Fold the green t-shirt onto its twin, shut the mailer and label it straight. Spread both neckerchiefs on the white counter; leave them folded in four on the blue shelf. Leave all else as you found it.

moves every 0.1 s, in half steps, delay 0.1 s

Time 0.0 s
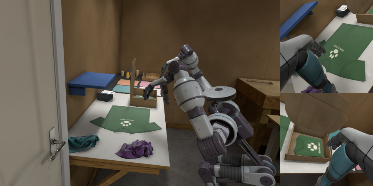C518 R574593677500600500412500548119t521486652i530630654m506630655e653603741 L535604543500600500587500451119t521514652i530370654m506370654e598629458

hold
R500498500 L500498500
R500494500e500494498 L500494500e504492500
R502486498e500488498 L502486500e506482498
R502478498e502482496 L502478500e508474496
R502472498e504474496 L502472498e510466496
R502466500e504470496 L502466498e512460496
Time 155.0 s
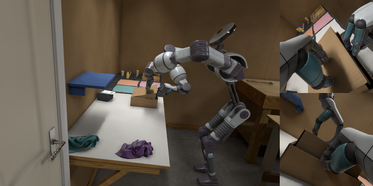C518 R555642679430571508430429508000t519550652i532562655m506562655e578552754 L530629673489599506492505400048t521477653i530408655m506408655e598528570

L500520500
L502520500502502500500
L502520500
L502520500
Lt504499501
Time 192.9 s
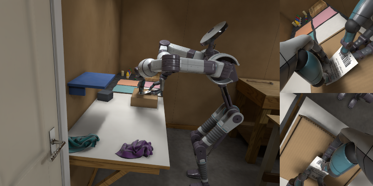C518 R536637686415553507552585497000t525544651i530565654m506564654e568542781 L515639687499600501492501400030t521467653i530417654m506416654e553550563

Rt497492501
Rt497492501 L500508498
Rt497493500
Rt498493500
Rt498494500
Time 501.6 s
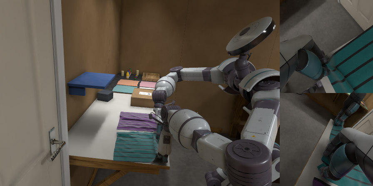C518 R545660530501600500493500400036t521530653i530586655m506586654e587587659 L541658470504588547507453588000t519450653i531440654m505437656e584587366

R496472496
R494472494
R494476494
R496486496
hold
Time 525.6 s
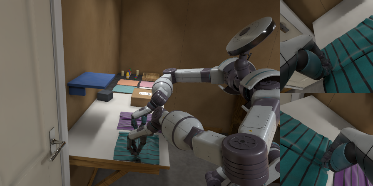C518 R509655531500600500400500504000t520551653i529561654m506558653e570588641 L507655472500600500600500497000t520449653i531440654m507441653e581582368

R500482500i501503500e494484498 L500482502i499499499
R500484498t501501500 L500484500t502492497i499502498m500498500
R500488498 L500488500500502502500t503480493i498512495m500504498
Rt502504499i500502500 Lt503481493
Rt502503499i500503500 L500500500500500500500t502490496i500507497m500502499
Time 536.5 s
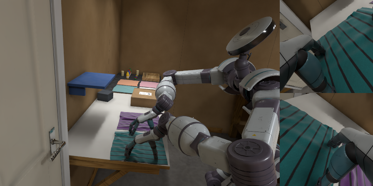C518 R518662530499600500400499506119t521486652i530629654m506637653e571592641 L515661472499600500600501495119t522517651i530369653m506366653e585585365

R510508499m500490502 L510508499t500497501
R510508499 L510508499m499507502
R510508499m500493502 L510508499t500498500
R510508499 L510508499t500498500m500507501
R510508501t500499499i500499500m500494501 L510508499
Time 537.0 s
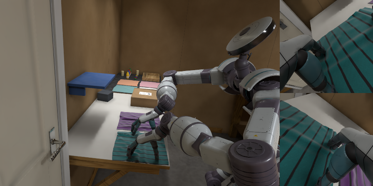C518 R520661529498600500400498506119t521487652i530630653m506630654e571593641 L518661472499600500600501495119t522513652i530370653m505368654e586585365

R508508501m500494501 L508508497m500507501
R508508501 L506508498
L506508500t500499500
Rt500499500m500496501 L504508500
Lt500499500
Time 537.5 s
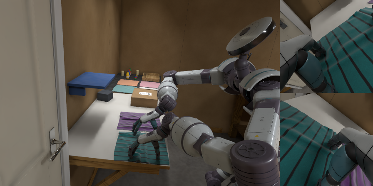C518 R521661529498600500400498505119t522486651i530629653m506629654e571593641 L519661472499600500600501495119t521511652i530370653m505370654e587585364

R502508500500500494500m500497501 Lt500498500
Lt500497501
Lm501506502
R502508500500500496500 L502508500
R506508500 L506508500t501498500
R512506501m500497501 L510506499
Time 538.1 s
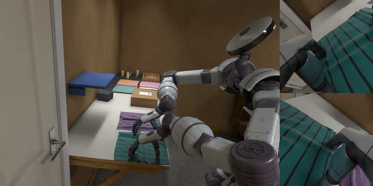C518 R522661529498600500400498505119t522486651i530629653m506630654e571593641 L519661472499600500600501495119t521510652i530370653m506370655e587585364

R518506501 L516506499500502496500t501499500
R522506498500502494500 L520506499t501499501
R526506498 L524506498500502496500t500501501
R530506498500502494500 L524506498t500503500m500504500
R530508500 L524506498500502494500t499505499
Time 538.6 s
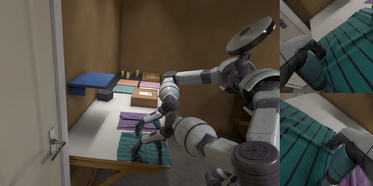C518 R527661529499600500400499506119t522485651i530629653m506630654e572594641 L524660472499600500600501493117t522509653i530370653m506372655e589585363

R528508500500502496500 L522506498t499505498
R528506500 L522506496500502496500m500502500
R528506498500502494500 L524506496t500502500
R528506498500502494500 L524506498500502496500m499502501
R526506498 L520506499
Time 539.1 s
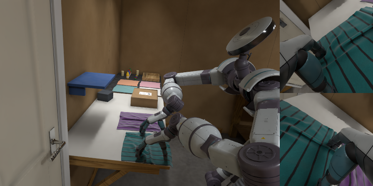C518 R534661528500600500400500507119t522485651i530629653m506630654e573597641 L529661471500600500600500492119t521515651i530370653m506370654e592585361

R520506499500502496500 L516506499
R514506501 L512506499t500499500
Rm501497501
hold
hold
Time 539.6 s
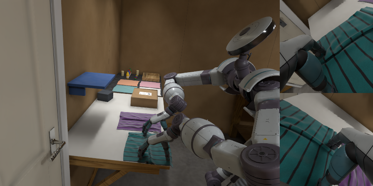C518 R538661528500600500400500508119t522485651i530629653m506630655e573598641 L532661471500600500600500491119t522513652i530370653m505369654e593585360

Lm501505500
hold
Lm501505501
hold
hold
Rm500496501
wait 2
R500502500500500494500 L500500500502500494500
R498494500497500492500m499497501 L498492500501500492500m500503501
R496488500497498492500t500501501 L496486500499500492500
R494484500499498492500 L494482502499500492500m500501500
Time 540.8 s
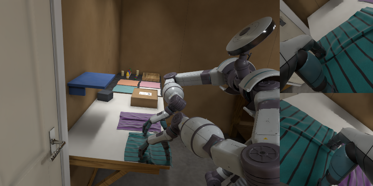C518 R538660528502600500400502508119t522485651i530629653m506628655e573597641 L532660471503600500600497492119t522514652i530370653m506373655e593585360

R496486500500500494500m500502499 L496486502m500497499
R498492500m501503499 L498494500
hold
hold
R498500500t500505501i500497501m500499500 L498500500500498500500t500495501i500501500m500501500
R496500500t500509501i500492501m500496500 L496500500t500490502i500504501m500505500
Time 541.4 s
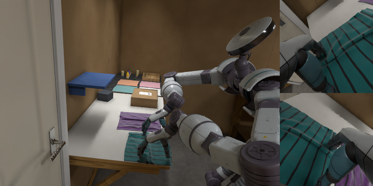C518 R537658528506600499400506508119t522487652i530629653m506630655e573596642 L531657471505600500600495492119t522513652i530370653m506370654e592583361

R494500500500500502500t500511501i500489501m500493500 L494500500t500488501i500507501m500508500
R492500501t500511500i500488500m500490500 L492500501500500502500t500488500i500509500m500510500
R490500501500498502500t500510500i500490500m500490500 L490498501t500489500i500510500m500510500
R488500501500498502500t499510500i500490500m500489500e498492502 L490498501500500502500t500489500i500509500m500511500
R488500503500500504500t500510500i500490500m500489500e498492500 L490500501500500502500t500489500i500510500m500511500
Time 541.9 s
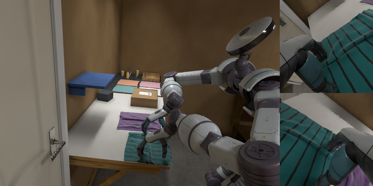C518 R535657528505600500400505507094t522502653i530614654m506619655e573596642 L530657471504600500600496493095t522497653i530382654m506382654e592584361

R488498501t500511500i500489500m500489500 L490500501500500504500t500489500i500510500m500511500
R490498501500500502500t500511500i500489500m500489500 L488500501t500490500i500511500m500510500
R488498501500500502500t500508500i500495500m500490500 L488498501t500497500i500511500m500510500
R488500501500500504500t500502500i500496500m500495500 L490498501500498502500t500498500i500505500m500505500
R488500501t500502500m500495500 L490498501t500498500i500505500m500505500
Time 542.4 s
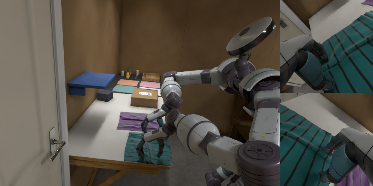C518 R532657529502600500400502507062t521518653i530598655m506602655e572594642 L527657471502600500600498493063t522482653i530399655m506399654e591584362

R492500501t500501500i500498500m500499500 L490500501500500502500i500504500
R492498501500500502500t500509499i500493499m500497499 L490500499500500502500t500496500i500505500
R492498501t500501500i500499500m499498500 L494500498500500502500t499500500i500501500
Rt500504500i500498500m500497500 L496498500500500502500t500498500i500502500m500501500
R498500500t500497500i500503500m500499500 Lt500501500i500499500
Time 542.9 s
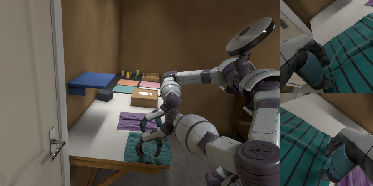C518 R529657529500600500400500507051t522523653i530592654m506597654e572594642 L524656471501600500600499493055t522479653i530405655m506404654e590584362

Ri500502500
Rt500497500 Li500499500
hold
hold
R500506502 L500506500
R500516502 L500516500
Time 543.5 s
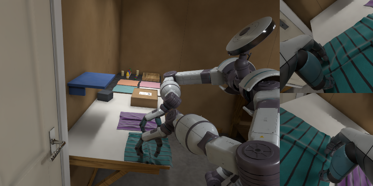C518 R529657529500600500400500507055t521520653i530595654m506596654e572594642 L524656472500600500600500493055t521480653i530404655m506404654e590584362

R498524500500500502500 L500524500500500502500
R498526500 L500526500
R500522500 L500522500
R500516500 L500516500
R500514500 Lt500499500
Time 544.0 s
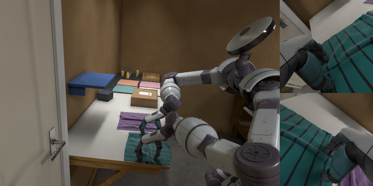C518 R529661529499600500400499507054t521521653i530595654m506596654e573597642 L524660472499600500600501493055t521480653i530404655m506404654e590586362

R500512500 L498512498
R500510500t500499501 L498510498
Rm500500501
R500508500 L500508498
Rt501498501 Lt501499501m499499500
hold
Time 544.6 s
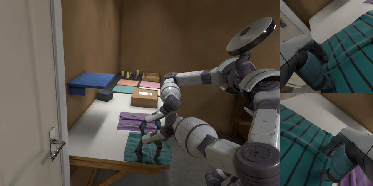C518 R529661529500600500400500507054t521521653i530596654m506596655e573597641 L524660472500600500600500493055t521480653i530404655m506404654e590586362

hold
Rt501495500i500503500m499503500 Lt501504500i500496500m500497500
Rt501490500i500506500m499508500 Lt501508500i500493500m501493500
R502508500t501485499i500509500m499513499 L500508500t501514500i500490500m501491500
R506508500t501481499i500510500m500516499 L502508500t501519500i500490500m500490500
R508508499t501480498i500511500m500517499 L504508500498500504500t500522499i500489500m500489500
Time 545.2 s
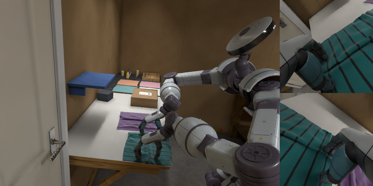C518 R529661529500600500400500507072t522512653i530603654m505605654e573597641 L524660472500600500600500493070t522486653i530396655m506396654e590586362

R506506500500500502500t501480498i500511500m501517499 Lt500520498i500490500m500487500
R504506500t500482498i500512500m501517499 Lt500514498i500494500m500489500
R504506500t500488499i500514500m501516499 L502506500m500492500
R504506500t499491498i500515498m500515499 L502508500t500503500
R504508502500500500500i500509499m500507500 Lt500494501i500501500m500501500
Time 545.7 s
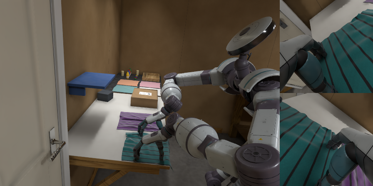C518 R531662529499600500400499507119t522485651i530623655m506632653e573598641 L524661472498600500600502493106t522510652i530385655m506382654e591587362

R504508502t500498499m500495502 L502508500500502500500t500487502i500504500m500504500
R506506500t500501500i500499501m500490502 Lt500481503i500508501m500507501
R506508500500500500500t500504501i500496501m499489502 Lt500479503i500509501m500507501
R506510500500500500500t500507502m499489502 Lt501485501i500505500
R504510500t500509503m500491502 L498510498500500504500t501492501i500500499m500501500
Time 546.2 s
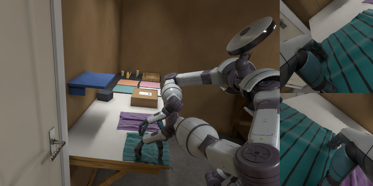C518 R532662529497600500400497507119t522483650i530625655m506630654e574599642 L525660472499600500600501492086t520498654i530393656m506389655e591587362

R504510500t500511503m500493501 Lt501496500m500501500
R504510500t501512503i501505498m500494501 L500510498
R504510502500500500500t501509502i501506498 Lt501504499i500492500m500495500
R504510502t501506501i501507497 L500508498t501505499i500492500m500494500
R504510500i500505498 Lt501506499
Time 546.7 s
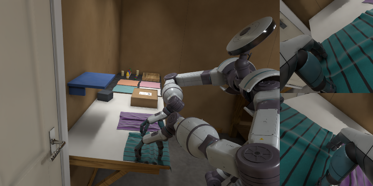C518 R533661529497600500400497507111t522491652i530622656m505623655e574599642 L525660472499600500600501492088t521496654i530388655m506387655e591587362

R504510500m500499501 L500508498500500504500
R504510500t500504501i500504499 L502508498t501504500
Rm501500500
R502510500
Rm501500500 L500508500t501500500
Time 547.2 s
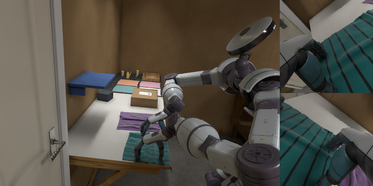C518 R534661529498600500400498507111t521494653i530626655m506624655e574599642 L525660471498600500600502492097t521502653i530385655m506384655e591587362

hold
Rm500501500 Lt501499500
R500504500t501502501e512518501 L500504500500500504500t501498500e508512499
R498490500500498504500e534548500 L498490500e522524498
R496470500t501501500m500501500e552560496 L496470500500498506500t501497501e532524502
R498452502500500504500t500497500e559550490 L498448500e534514504
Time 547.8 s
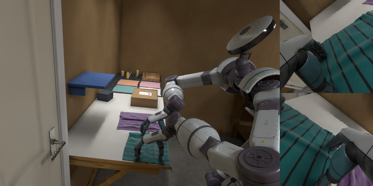C518 R534659529497600500400497507110t522496654i530626655m506625655e577603642 L525659472497600500600503492096t522501653i530385655m506384655e593589362

R498438502t499495500e559536484 L500436500t500499500e534504506
R500440502500502504500t499495500e555522480 L500440500500500502500e531496508
R498450500e547504483 L498450498e527486508
R500458498500500502500e543496483 L498456498e525482510
R500460500e545494481 L500458500e525484512
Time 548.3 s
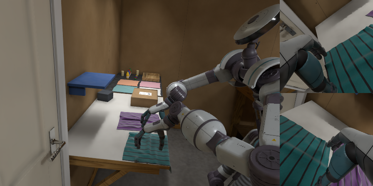C518 R533644529495600500400495507115t521491653i530626655m506626655e590610638 L524643471495600500600505493095t522500653i530385655m506384655e601589364

R502460500e549496479 L502460502e527488514
R502464500e552498474 L504466500e531492516
R504474500500500500500e558504472 L504476500e535498520
R506494500500500498500e562514470 L506494500500500498500e536510522
R508510499500500496500e552532470 L506510500500500496500e529526518
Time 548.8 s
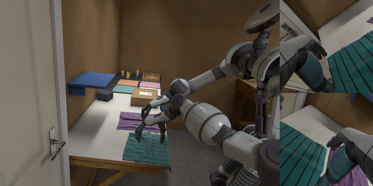C518 R533634529495600500400495507116t521490653i530626655m506626655e603609632 L524633472495600500600505493095t522500653i530385655m506384655e608586367

Re529532480 L506516500e515526511
R500508500
hold
hold
R512500499500500504500t500504501m500499500 L510500497500500504500t500497500i500502500m500502500
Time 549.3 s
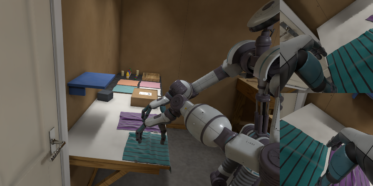C518 R534636529497600500400497507116t521490653i530626655m506626655e610614628 L525635471496600500600504492095t522500653i530385655m506384655e612590370

R522500500501500508500t500508501i500496500m500495500 L522500496501500508500t500493500i500506500m500505500
R530502500501498512500t500511501i500493500m500492500 L534502496501502512500t500490500i500509500m500509500
R536504499501498516500t500511500i500491500m500490500 L542504495501502516500t500494500i500505500m500510500
R542506499501498520500t500509500i500491500m500489500 L550508492503504518500t499495500i500505500m500505500
R548510501502496522500t500509500i500490500m500489500 L556510492504504522500t499500500i500501500m500500499
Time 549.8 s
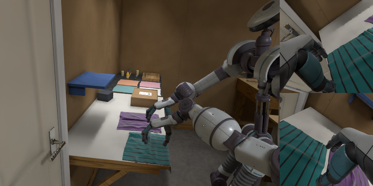C518 R540637529487599500401487506093t521503654i530617655m506616655e615616630 L532636470487599501599513492077t522491653i530392655m506394655e619589366

R554512500502496526500t500508500i500490500m500489500e550508529 L561512490502504526500t500493500i500505500m500501499
R560514500502496528500t500502500i500491500m500495500e556510530 L568516491502504528500t500499500i500502500m500502500
R562516500502496530500t500501500i500497500m500496500e562512528 L568518491504504530500t500497500i500502500m500501500
R558518502500496532500t500501500i500497500e566512525 L565520489504504530500t500501500m500501500
R554520502500496532500e566512525 L561520490504504532500m500501500
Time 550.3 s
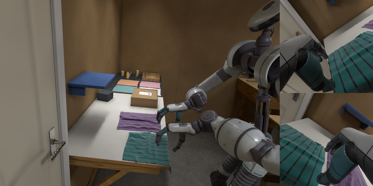C518 R554640529463593501407463502074t521510654i530605655m506604655e629619637 L548640468464593505592537489070t521487653i530396655m506396654e636586358

R552524502500496530500t500502500e566510523 L558524492504504532500
R552526502500496532500t500501500m500499500e566506521 L556526492504504532500
R550526502500496532500t500505499i500497499m500497499 L553526490504504532500
R548530503500496532500t500500499i500500499m499500500 L551530490506506532500
R546534503500496532500i500501500 L547532491506506530500
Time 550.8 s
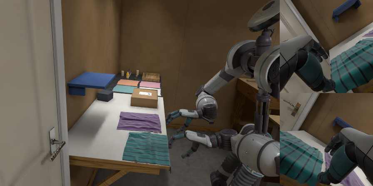C518 R567645529439579499421439499067t522514653i530601654m506602654e646621643 L562645466439579510578561487070t521487653i530397655m506397654e653585353

R542536503500494532500t500498500m500502500 L543534491504504530500
R536536503498494532500e535500508 L537536491504504532500e527524510
R528538504498496530500 L530536494506504532500
R522538504498496530500 L524538494506504532500
R518540505498496532500 L518540495506504530500
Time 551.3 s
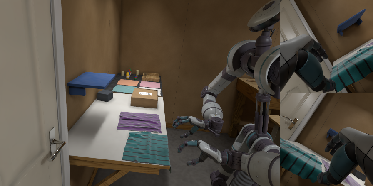C518 R576653530419559495441419497070t521513653i530603655m506603654e657622645 L571652464421559517557581488070t521487653i530397655m506397654e662589355

R516540505498494532500 L518542495508506530500
R512542505498494530500 L514540495508506530500
R510542505498496528500 L512540495506504530500
R510538503498496526500e490516479 L508538495506504526500
R506534502498496522500 L506536498506504522500
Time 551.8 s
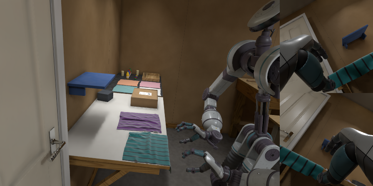C518 R579662531407534490466406496070t521513653i530603655m506604654e660625642 L574662463409534523533594491070t521487653i530397655m506397654e665600361

R502530504497496520500 L502530498505502518500
R502528504497498516500 L502526498505502516500
R500520502499498512500 L502520498503502514500
R500516500501500510500 L502516500501502510500
R500508500500500506500 L500510500
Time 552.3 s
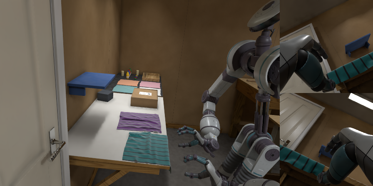C518 R580668531403519487482402497070t521513653i530603655m506604654e658628638 L575668463406518527518598495070t521487653i530397655m506397654e665609368

hold
hold
hold
R500502500500500502500 L500502502502500504500
R498504498498502506500 L500504502503498508500
R498508496499502512500 L500506502503498512500
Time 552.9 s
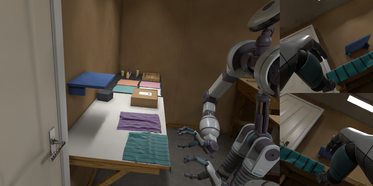C518 R580669531402516487484401497070t521513653i530603655m506604654e658629636 L575669463405517527516599495070t521487653i530397655m506397654e665611370

R498508496499502514500 L498508502503498514500
R496510494497502516500 L498510504505498516500
R494510494497502520500 L496512504505498520500
R493512492498502524500 L494514506506496524500
R491514493498504524500 L490512507506496526500
